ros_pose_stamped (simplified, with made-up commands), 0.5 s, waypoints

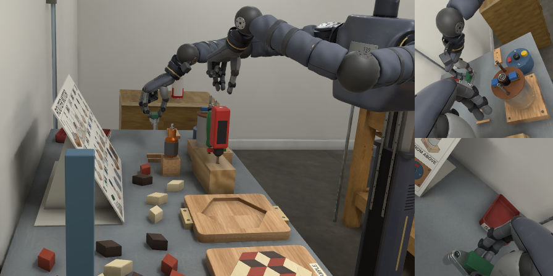R 663 -324 119, -1 -1 -100, 98 -21 -1, 18, tips 15 30 124, 24 63 126, 6 63 125, -10 43 56, -22 41 51. L 543 -49 257, 0 0 -100, -15 99 0, 33, tips 14 -23 124, 24 -70 125, 7 -70 125, -10 -40 66, -21 -39 59. Base. Camera 1144 1195 509, -39 -88 -28, -92 39 7
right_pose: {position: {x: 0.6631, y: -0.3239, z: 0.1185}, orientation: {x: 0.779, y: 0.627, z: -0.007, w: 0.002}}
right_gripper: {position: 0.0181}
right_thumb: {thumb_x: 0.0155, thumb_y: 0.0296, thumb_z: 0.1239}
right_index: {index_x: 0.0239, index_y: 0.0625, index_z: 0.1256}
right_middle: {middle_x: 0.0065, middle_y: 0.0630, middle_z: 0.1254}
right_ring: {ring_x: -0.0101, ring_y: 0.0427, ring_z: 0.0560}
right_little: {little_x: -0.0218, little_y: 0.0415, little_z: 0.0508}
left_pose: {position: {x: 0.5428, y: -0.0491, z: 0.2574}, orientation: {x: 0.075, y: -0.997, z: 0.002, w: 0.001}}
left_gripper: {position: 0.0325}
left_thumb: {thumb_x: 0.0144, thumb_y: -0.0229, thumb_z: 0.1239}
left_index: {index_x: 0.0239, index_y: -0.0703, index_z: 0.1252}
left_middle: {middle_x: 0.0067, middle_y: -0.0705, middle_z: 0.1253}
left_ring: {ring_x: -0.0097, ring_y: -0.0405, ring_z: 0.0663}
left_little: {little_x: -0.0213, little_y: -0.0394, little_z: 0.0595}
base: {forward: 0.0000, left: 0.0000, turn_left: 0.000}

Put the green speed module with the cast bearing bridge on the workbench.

right_pose: {position: {x: 0.6869, y: -0.3468, z: 0.0561}, orientation: {x: 0.779, y: 0.627, z: -0.005, w: 0.006}}
right_gripper: {position: 0.0032}
right_thumb: {thumb_x: 0.0161, thumb_y: 0.0371, thumb_z: 0.1221}
right_index: {index_x: 0.0234, index_y: 0.0583, index_z: 0.1241}
right_middle: {middle_x: 0.0063, middle_y: 0.0601, middle_z: 0.1245}
right_ring: {ring_x: -0.0105, ring_y: 0.0422, ring_z: 0.0566}
right_little: {little_x: -0.0211, little_y: 0.0407, little_z: 0.0515}
left_pose: {position: {x: 0.5426, y: -0.0492, z: 0.2576}, orientation: {x: 0.075, y: -0.997, z: 0.002, w: 0.001}}
left_thumb: {thumb_x: 0.0146, thumb_y: -0.0228, thumb_z: 0.1239}
left_index: {index_x: 0.0238, index_y: -0.0704, index_z: 0.1252}
left_middle: {middle_x: 0.0067, middle_y: -0.0706, middle_z: 0.1252}
left_ring: {ring_x: -0.0097, ring_y: -0.0405, ring_z: 0.0664}
left_little: {little_x: -0.0212, little_y: -0.0393, little_z: 0.0595}
